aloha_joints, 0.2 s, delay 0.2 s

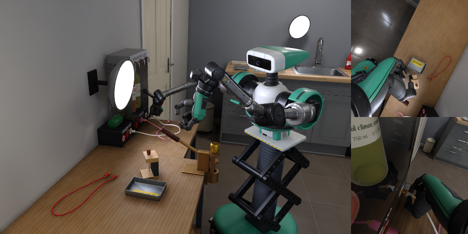R joints 78 81 -76 89 -128 96 -27, 460 -614 29, 37 -21 -91, -70 -70 -12, 0, tips 17 35 105, 19 57 107, 7 45 62, -10 43 56, -22 42 51. L joints 102 7 -21 42 35 -106 123, 713 136 332, 46 -71 -54, -3 -62 79, 12, tips 18 -28 107, 17 -66 107, 6 -43 74, -10 -40 66, -21 -39 60. Torso joints 213. Base. Camera 1223 957 720, -49 -79 -37, -86 52 2
[1.776, 0.117, -0.370, 0.736, 0.609, -1.855, 2.153, 0.13, 0.018, -0.028, 0.107, 0.017, -0.066, 0.107, 0.006, -0.043, 0.074, -0.010, -0.040, 0.066, -0.021, -0.039, 0.060, 1.356, 1.416, -1.332, 1.560, -2.235, 1.673, -0.469, 0.00, 0.017, 0.035, 0.105, 0.019, 0.057, 0.107, 0.007, 0.045, 0.062, -0.010, 0.043, 0.056, -0.022, 0.042, 0.051, 0.213, 0.000, 0.000, 0.000]

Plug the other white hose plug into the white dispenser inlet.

[1.776, 0.117, -0.370, 0.735, 0.609, -1.854, 2.152, 0.13, 0.018, -0.028, 0.107, 0.017, -0.066, 0.107, 0.006, -0.044, 0.074, -0.010, -0.040, 0.066, -0.021, -0.039, 0.059, 1.338, 1.449, -1.339, 1.629, -2.303, 1.635, -0.365, 0.00, 0.022, 0.062, 0.086, 0.025, 0.031, 0.085, 0.006, 0.045, 0.062, -0.010, 0.043, 0.056, -0.022, 0.042, 0.051, 0.213, 0.000, 0.000, 0.000]
